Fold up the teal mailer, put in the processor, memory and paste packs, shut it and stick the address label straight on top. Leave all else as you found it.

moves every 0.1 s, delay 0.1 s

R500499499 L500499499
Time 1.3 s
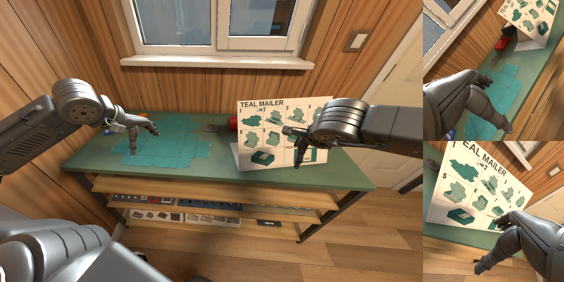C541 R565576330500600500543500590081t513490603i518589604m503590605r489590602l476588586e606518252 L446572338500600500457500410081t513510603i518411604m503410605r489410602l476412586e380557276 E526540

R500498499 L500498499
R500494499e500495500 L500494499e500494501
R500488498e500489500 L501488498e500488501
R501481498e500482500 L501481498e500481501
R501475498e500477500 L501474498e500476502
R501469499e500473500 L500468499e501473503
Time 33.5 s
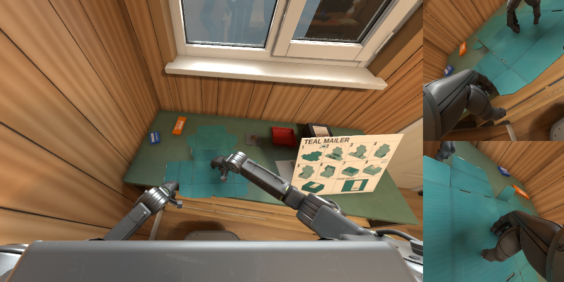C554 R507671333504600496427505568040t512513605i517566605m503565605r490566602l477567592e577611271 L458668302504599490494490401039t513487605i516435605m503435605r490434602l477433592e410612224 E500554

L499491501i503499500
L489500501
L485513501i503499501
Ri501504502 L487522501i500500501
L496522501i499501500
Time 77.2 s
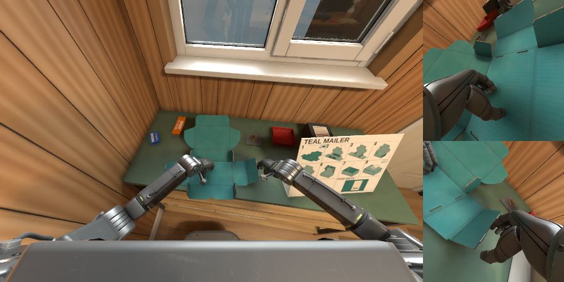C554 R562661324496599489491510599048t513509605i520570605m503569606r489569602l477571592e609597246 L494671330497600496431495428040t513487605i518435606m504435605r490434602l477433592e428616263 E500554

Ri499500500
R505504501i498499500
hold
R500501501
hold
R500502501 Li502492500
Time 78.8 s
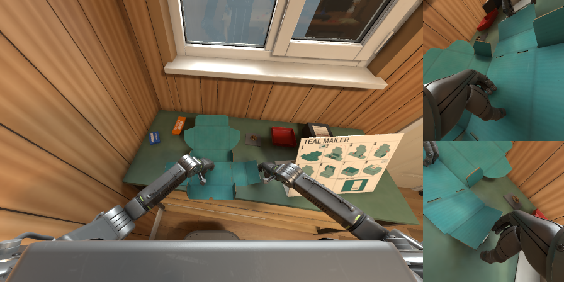C554 R560665324493599489488510599047t513509605i516569605m503569606r489569602l477571592e607599246 L493671330496600496431495427039t513487605i518435605m504435605r490434602l477433592e428616263 E500554

R477487501
R477493501
R478503500i502501501
R481513500i503501501
R484520501 Li502492502m498498502
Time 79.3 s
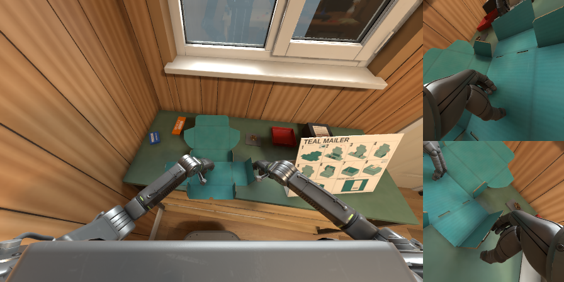C554 R552663324493599489488510599047t513509605i518569606m503569606r489569602l477571592e604602247 L494671330496600496431495428039t513487605i518435605m504435605r490434602l477433592e428616263 E500554

R486524501
R488524501
R490521501 Lm499497501
R492514501i500500499 Li502492500
R493508500 L498512498497500503500
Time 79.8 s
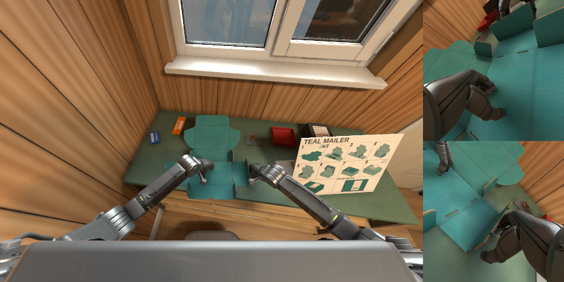C554 R548671324493599489488510599047t513509605i518568606m503569606r489569602l477571592e598606248 L494671330497600496431495427039t513487605i518435606m503435606r490434602l477433592e428616263 E500554

R494499500 Lm500497501
R494492500i502502500 Lm500497501
R492484500499499500500
R490478500500499500500i503502501e505495505 L498512497i502492500
R488479499504496500500 Lm500496501
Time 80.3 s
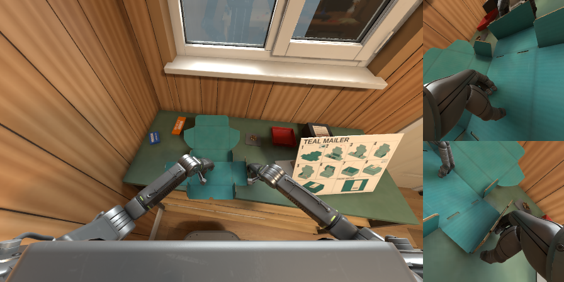C554 R547667324493599489488510599047t513509605i516568605m503569606r489569602l477571592e598606248 L493671330496600496432494427039t513487605i518435605m503436605r490434602l477433592e428616263 E500554

R487482498509493499500i503503501
R487486496513490498500i504504500 Lm501496501
R486488495514490498500i505504500
R482487495511490496500i506505500 Li501492501
R477485497507491495500
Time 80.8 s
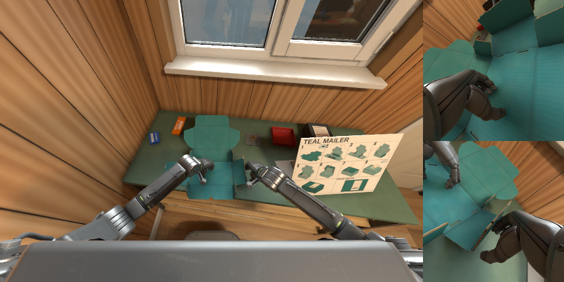C554 R544661323497600503480497598047t513509605i515568605m503569606r489569602l477571592e600605246 L493671330496600496432494427040t513487605i518435605m503435605r490434602l477433592e428616263 E500554

R472485498i507503501
R470486500
R471487501
R476489501i502499500
R492488501i500499500
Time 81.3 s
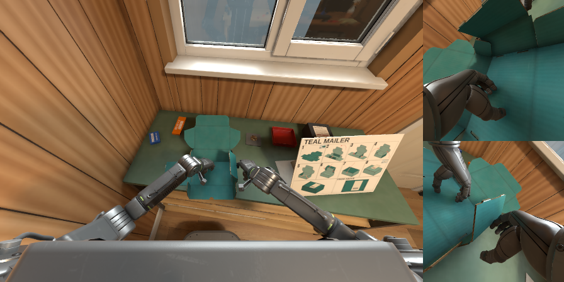C554 R534655323500600507474493596048t513509605i521571606m503569606r489569602l477571592e597608246 L494671330496600496432494427040t513487605i518434605m503435605r490434602l477433592e428616263 E500554

R509485499i499499500 Li500493502m500497502
R518474494 Li500494502
R518463488500500502500i498499500
R508458482502500502500i499499500
R499460479503500502500
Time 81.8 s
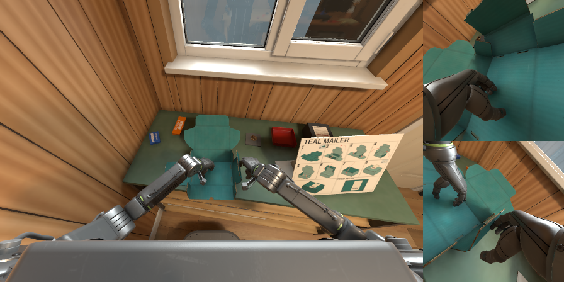C554 R537646321499600507474493596047t513509605i519570606m503569606r489569602l477571592e600606246 L494671330496600496432494427040t513487605i518435606m503435606r490434602l477433592e428616263 E500554

R495472483i499499500 Li500493500
R496484490 Lm501497501
Ri499500500
hold
Li500494500
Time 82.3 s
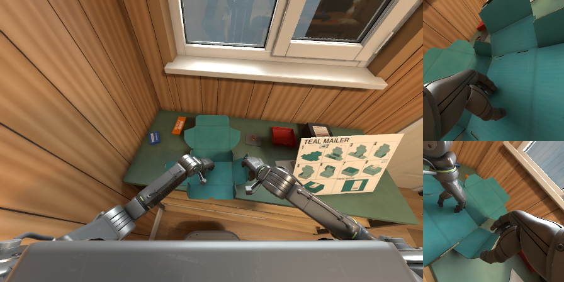C554 R536637315498599510474490596047t513509605i518569606m503569606r489569602l477571592e603603244 L494671330496600496431494427040t513487605i518434606m503434605r490434602l477433592e428616263 E500554

hold
R498501499501500500500t500497500i499503500m500503500r500503500l500503500
R487504494503500501500t500492500i500509500m500508500r500509500l500505500
R473507486505500502500t500487500i500513500m500513500r500513500l500508498e483515489 Li500494501
R459512479508500503500t500484499i500515499m500516500r500513500l500511496
R450516474511500503500t500488498i500509499m500512499r500512500
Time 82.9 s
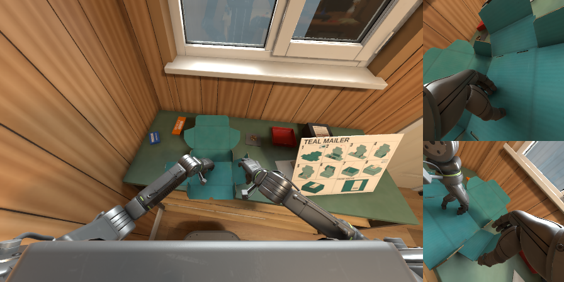C554 R530638312496599515474485595075t512496605i518583606m503583606r489583603l477580590e599607240 L494671330496600496431494427040t513487605i518435605m503435605r490434602l477433592e428616263 E500554

R452523473516501504500i500506498
R458529475520502505500l499505497
R469535480520502505500
R478539484518502505500i500501500l499504498e474505459
R487541488514500504500e480503470 Li500495501
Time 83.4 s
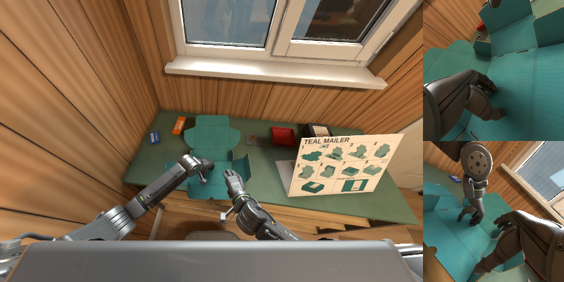C554 R515648305492593536478464591081t512490603i518589604m503589605r489590603l477585587e588613227 L494671330496600496431494427040t513487605i518434605m503434605r490434602l477433592e429616263 E500554

R493542492510500503500e483502479
R497540495508499502500e485503486
R499539498506500501500e485504492 Lm500498501
R499539505
R499538511
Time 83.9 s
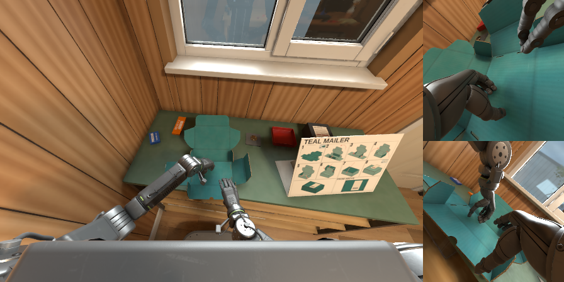C554 R513665303489587548480450584081t512490603i518589604m503589605r489590603l476588586e579615218 L494671330496600496432494427040t513487605i518434605m503434605r490434602l477433592e428616263 E500554

R500528516
R500516517 Li500496501
R501507515
R500502513
Lm501498501
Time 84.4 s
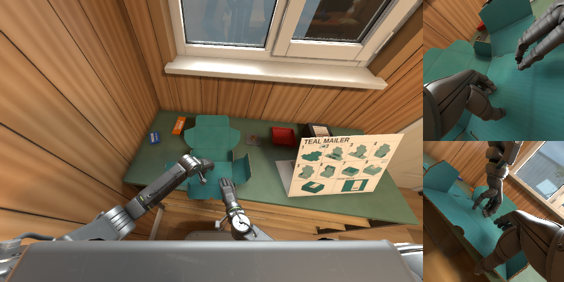C554 R512672308489587549480450584081t513489603i518589604m503589605r489590603l476588586e576617222 L494671330496600496431494427040t513487605i518435605m503434605r490434602l477433592e428616263 E500554

R500500506
R500497505 Lm501499501
R500492506t499503501
R500487507499499500500
R500483508t499505502 Li500497501
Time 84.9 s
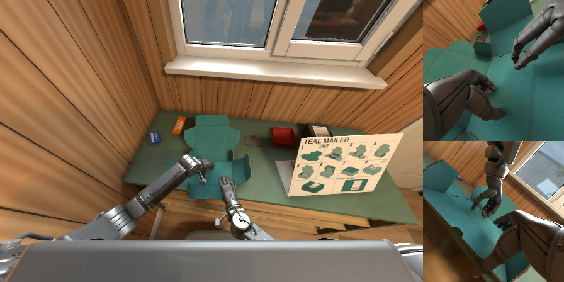C554 R512670309489587548480451585081t514485602i518589604m503589605r489590603l476588586e576617223 L494671330496600496432494427040t513487605i517434606m504434605r490434602l477433592e428616263 E500554

R500480512497500499500t499507502
R501478515495500499500t498510503
R501479519493500498500t498513504 Li501497500m500500501
R500481523490500498500t498512503
R499484527489500497500t498513504 Li501498500
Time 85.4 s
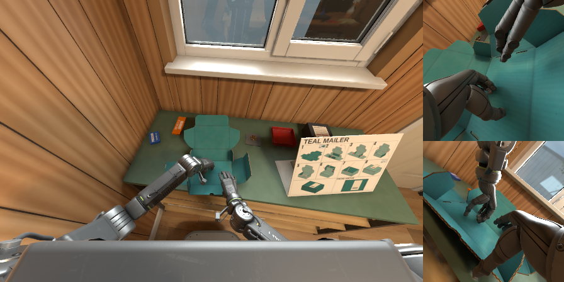C554 R512663313490590543479456587081t514485601i518589604m503589605r489590603l476588586e578617226 L494671331496600496432495427041t513487605i517434605m504434605r490434602l477433592e428616263 E500554

R500487530488500497500t498514504
R499496528486499497500t498514503 Li501499501m500501501
R500506523484499496500t498515504 Li502499501
R500517516481499495500
R499525508478500495500t498507501e494500534 Li502499501
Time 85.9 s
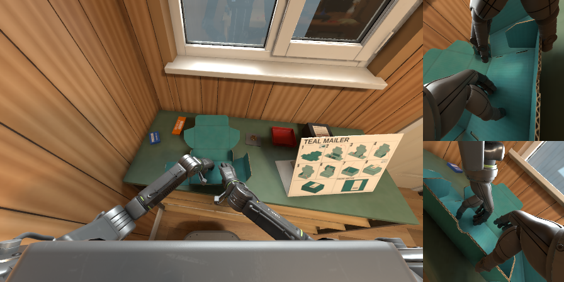C554 R513661321495597523478477595081t512494604i518589604m503589605r489590603l476588586e579618242 L494671330496600496432494427040t513487605i517435605m504435605r490434602l477433592e429616263 E500554

R499530502476500494500t499504500
R499531498476499494500t499501500
R499527495480499495500t500499499 Lm499500501
R499522494486499497500t500498499
R500517494t501499499
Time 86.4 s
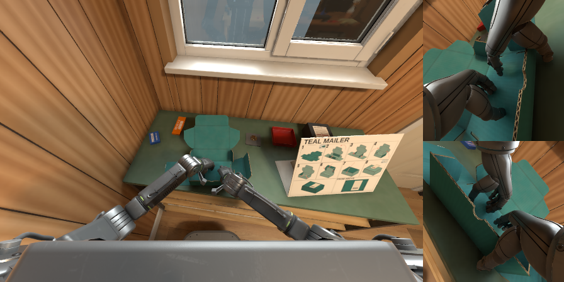C554 R512671320501600496477504597081t511495603i518589604m503590604r489590603l476588586e576618252 L494671330496600496432495427040t513487605i517435606m504435605r490434602l477433592e429616263 E500554

R501516495495500499500t501499500 Li502499500
Rt501499500m501498502
R501515498t501500500m502496503
Rm502495504
Rm502494504 Li502501501
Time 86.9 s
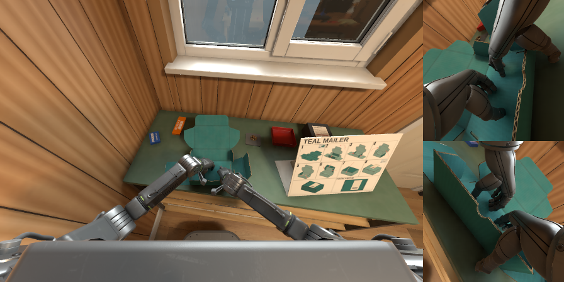C554 R512672319501600496477504597081t513493603i518590604m502594602r489590603l476588586e575618252 L494671331496600496432495427040t513487605i518434605m503434605r490434602l477433592e429616264 E500554

Ri500498501m503493505
Rm503492505 Lm500502501
Ri500499500
Rt501500500m503491504 Li501502500
Rm503490504
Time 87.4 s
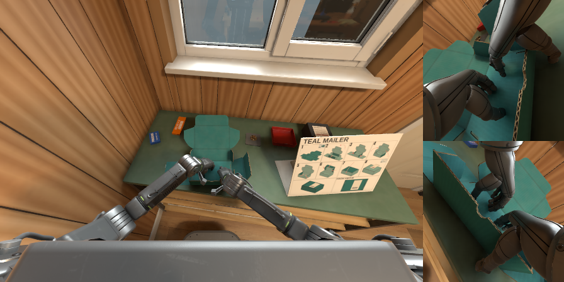C554 R512672320501600498477503597081t513493603i518588604m502593604r489590603l476588586e575618252 L494671331496600496432495427040t513487605i518434606m503434605r490434602l477433592e429616264 E500554

Ri500501500 Lm500502500
Rm503489504 L497510498
Rt499500500 L497501498497500502500
Rm504488504 L496489499497499501500
Rm504488504 L492476501498496498500i501504501
Rm504488504 L487463504500493493500i500502500m500499500
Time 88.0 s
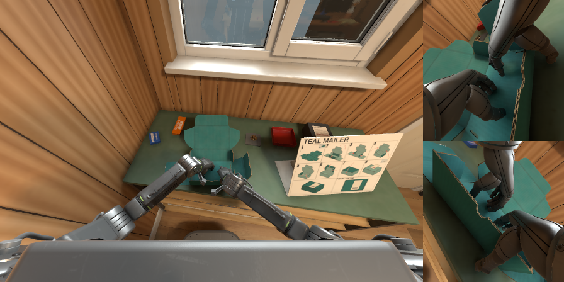C554 R512671319501600498477502597081t514493603i518589604m503592604r489590603l476588586e575618251 L493670330496600494432493427039t513487605i519435606m503436605r490434602l477433592e427616263 E500554

Rm503488504 L480458506500489488500i499500500
Rm503487504 L475456507501486484500
L472458510501485482500
Rt499501500 L473463511500486480500
Rm503486504 L477472514499488478500
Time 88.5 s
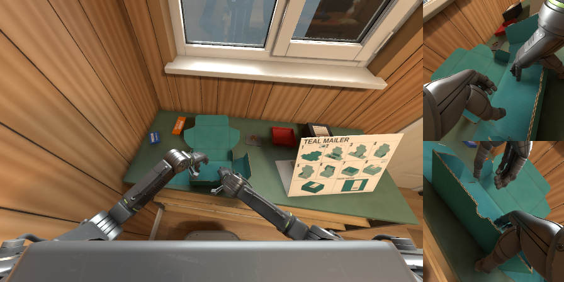C554 R512671319501600498478502597081t514493603i518589604m503591605r489590603l476588586e575618251 L486653332514599496445505417039t513487605i518436606m503435605r490434602l477433592e418615257 E500554

L480482516498491476500
Rm503486505 L484491519497494475500
Rm503485505 L486497520497496474500
L488501522497497474500
L489503522496498474500
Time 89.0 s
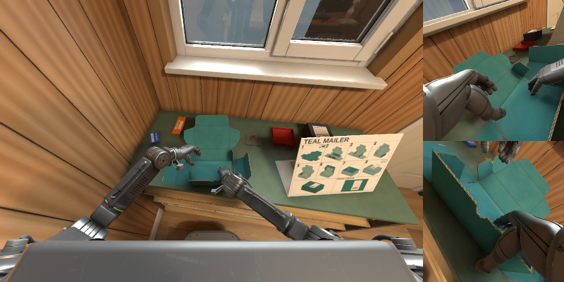C554 R512671320501600498478502597081t513494603i518589604m503591606r489590603l476588586e576618251 L480647337546589496457518412039t513487605i518435606m503435605r490434602l477433592e412612256 E500554

Rm504485503 L489505523496498474500
L489504523497497474500
L490505523497497474500
L490505522497497474500
L491505521497498474500
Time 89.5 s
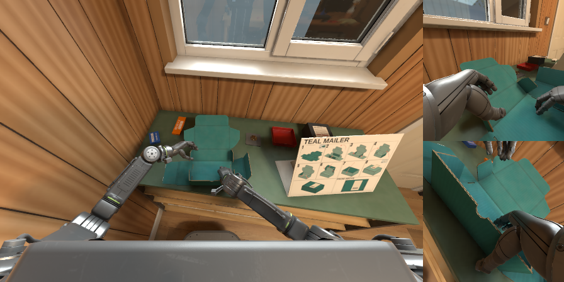C554 R512671320501600499478502597081t513494603i518589604m503590605r489590603l476588586e576618251 L477648345571570494466527410039t513487605i518435606m503435605r490434602l477433592e414612259 E500554

L491505521497498474500
Rm503485503 L492506521496498474500
L494507519496499474500
L500509512497499477500
L507512503498499481500
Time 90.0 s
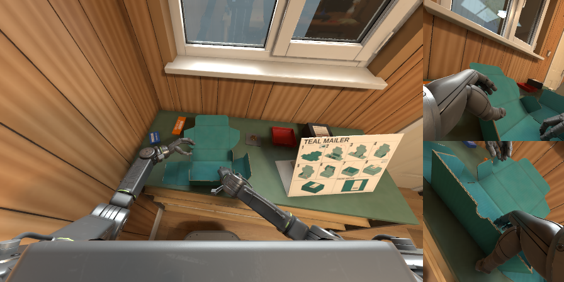C554 R512671320501600499478502597081t513494603i518589604m503590605r489590603l476588586e576618251 L474649352591540493478532408039t513487605i518435606m503435605r490434602l477433592e426614267 E500554

L514515493498499487500
L516515487
L513514484
L508513483
L503510484
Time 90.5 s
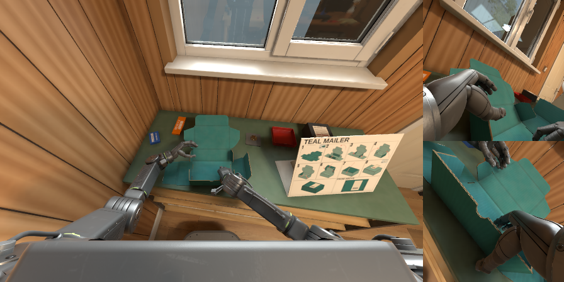C554 R512671320501600498478502597081t513494603i518589604m503590605r489590603l476588586e575618251 L478653349597523493485533407039t513487605i518435606m503435605r490434602l477433592e434615269 E500554

L501506486
L501501485
L501497482l499501500
L502496479
L502497477l498504500
